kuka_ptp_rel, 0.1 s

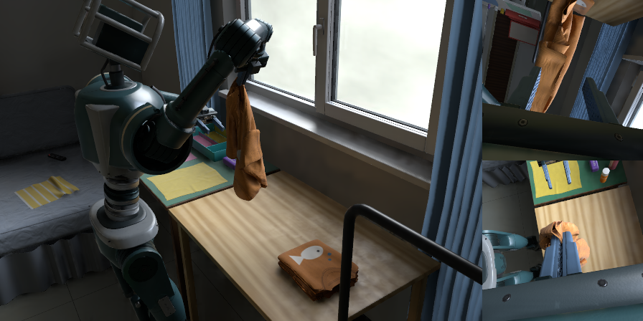R joints 145 25 -126 94 -15 57 -50, 427 -1 1312, 0 58 -81, 100 0 1, 3. L joints 67 73 -88 94 163 -62 -98, 429 230 1073, 4 -96 -27, 99 7 -9, 56. Torso joints 496. Base. Camera -271 -1196 1674, 45 79 -42, 86 -52 -5

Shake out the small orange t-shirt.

R: PTP_REL {A1 -0.19, A2 -0.39, A3 0.69, A4 -0.86, A5 -0.93, A6 1.24, A7 0.89}
R: GRIP(0.3)
L: PTP_REL {A1 -2.63, A2 -0.57, A3 2.40, A4 -0.75, A5 0.16, A6 -0.66, A7 -1.89}
